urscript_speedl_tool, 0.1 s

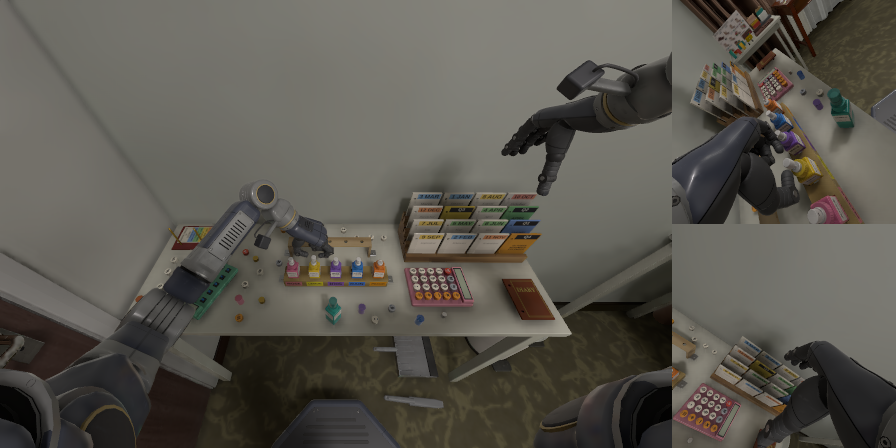R 342 260 370, 0 100 0, 0 0 100, 96, tips 15 -12 123, 21 106 124, 4 106 125, -13 107 122, -28 104 102. L -64 573 390, -1 100 0, -100 -1 7, 14, tips 18 -26 106, 18 -68 108, 6 -44 74, -10 -40 66, -21 -39 59. Base. Head 0 48. Camera 694, 0 74 67, 100 0 0

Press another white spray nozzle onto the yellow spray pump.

speedl(in_tool([0.000, 0.000, 0.000, 0.00, 0.00, 0.00]), a=5) # right
rq_move(0) # right
set_thumb([0.000, 0.000, 0.000]) # right
set_index([0.000, 0.000, 0.000]) # right
set_middle([0.000, 0.000, 0.000]) # right
set_ring([0.000, 0.000, 0.000]) # right
set_little([0.000, 0.000, 0.000]) # right
speedl(in_tool([-0.001, 0.005, -0.001, 0.03, 0.03, -1.97]), a=5) # left
rq_move(217) # left
set_thumb([0.000, 0.000, 0.000]) # left
set_index([0.000, 0.000, 0.000]) # left
set_middle([0.000, 0.000, 0.000]) # left
set_ring([0.000, 0.000, 0.000]) # left
set_little([0.000, 0.000, 0.000]) # left
set_base([0.000, 0.000, 0.00])
set_head([0.00, 0.00])
